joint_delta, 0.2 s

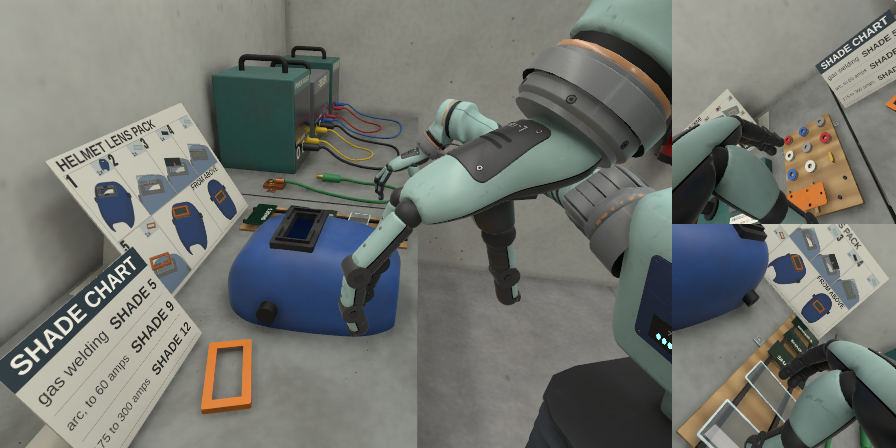R joints -36 59 72 124 107 -95 45, 290 -557 113, 3 -1 -100, 94 -33 3, 60, tips 13 3 104, 18 75 105, 3 76 105. L joints 130 54 -67 97 130 -121 114, 496 53 337, 0 0 -100, -100 0 0, 81, tips 13 10 103, 18 -89 104, 3 -90 105. Torso joints 168. Base. Camera 598 237 497, -18 -86 -48, -98 19 3

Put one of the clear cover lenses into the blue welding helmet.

R537447444483432522448499t500501500i500500500m500501500 B500500500
